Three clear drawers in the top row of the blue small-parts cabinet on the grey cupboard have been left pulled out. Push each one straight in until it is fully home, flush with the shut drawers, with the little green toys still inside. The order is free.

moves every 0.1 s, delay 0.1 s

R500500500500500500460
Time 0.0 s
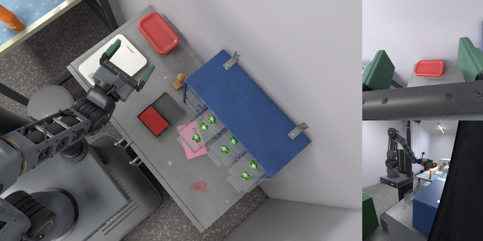C578 R471675331554506584580525446094e412611240

R505502493497500500460
R512506483493500500460
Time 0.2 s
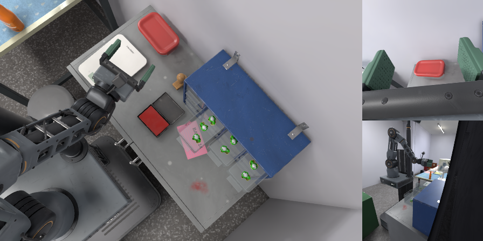C578 R471675330554507584580525446094e412611240

R520509472489501499500
R526512463486502500500
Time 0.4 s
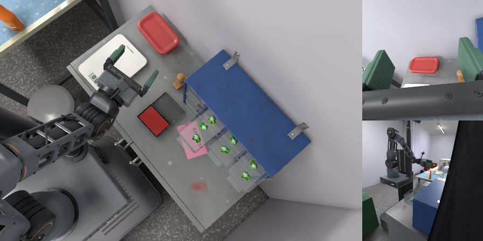C578 R476677324555514583580519444084e411610236

R529513458486503501460
R529513456487504501460
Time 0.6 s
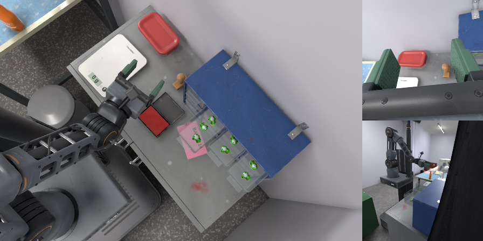C578 R481679317556521581580515441071e411610235

R529513455488504501460
R529513456489504502460
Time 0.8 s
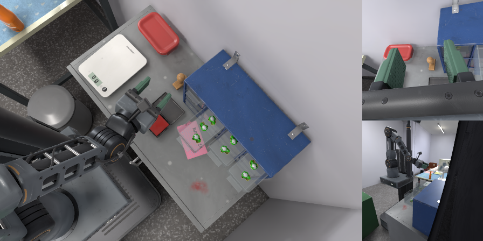C578 R487682307558529577578509438053e410610232

R530512456490505503460
R530512456491506503461
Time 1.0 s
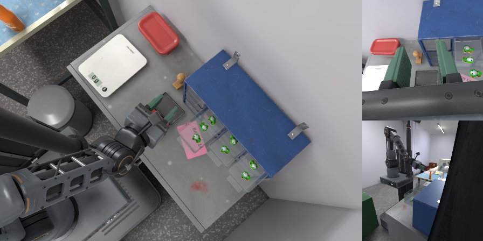C578 R493685298559535572576506435035e410610231

R530513456492506503500
R530513457493505503500
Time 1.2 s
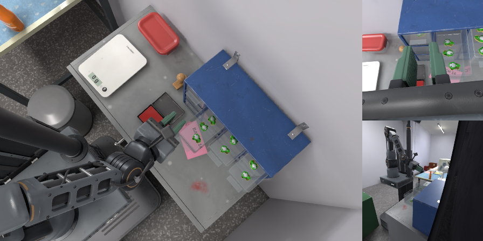C578 R500688288561541567573503432017e411610230

R530514457494505504500
R529516458495505504500
